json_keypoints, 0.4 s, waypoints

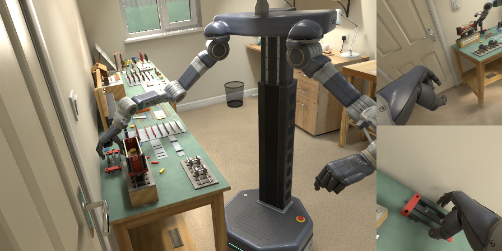R 640 -416 67, 0 0 -100, 82 -57 0, 68, tips 15 5 125, 24 88 126, 7 88 125, -10 41 66, -21 39 60. L 451 447 142, 3 -40 -92, -83 51 -25, 18, tips 15 -24 124, 15 -69 125, 6 -43 74, -10 -40 66, -22 -39 60. Base. Camera 1193 668 719, -63 -65 -43, -67 73 -11
{"right": {"points": [640.1, -415.7, 186.6, 604.1, -391.2, 66.5, 676.5, -440.8, 66.7], "thumb": [15.0, 5.2, 124.6], "index": [24.0, 87.9, 125.7], "middle": [6.7, 87.9, 125.4], "ring": [-9.6, 40.6, 66.3], "little": [-21.4, 38.8, 59.8]}, "left": {"points": [447.5, 495.1, 251.6, 435.5, 456.9, 137.0, 466.5, 437.8, 146.2], "thumb": [15.2, -23.9, 124.2], "index": [15.2, -69.5, 125.4], "middle": [6.2, -43.4, 74.0], "ring": [-10.1, -40.5, 65.8], "little": [-21.6, -39.1, 59.6]}, "base": [0.0, 0.0, 0.000]}

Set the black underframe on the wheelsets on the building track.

{"right": {"points": [641.1, -416.2, 160.0, 605.7, -390.4, 40.0, 677.7, -440.8, 40.1], "thumb": [15.0, 5.0, 124.6], "index": [24.0, 88.1, 125.7], "middle": [6.7, 88.1, 125.5], "ring": [-9.6, 40.7, 65.8], "little": [-21.0, 39.3, 59.4]}, "left": {"points": [447.6, 495.1, 251.7, 435.6, 456.8, 137.0, 466.6, 437.8, 146.2], "thumb": [15.3, -23.9, 124.2], "index": [15.1, -69.7, 124.8], "middle": [6.2, -43.4, 74.1], "little": [-21.3, -39.1, 59.7]}}
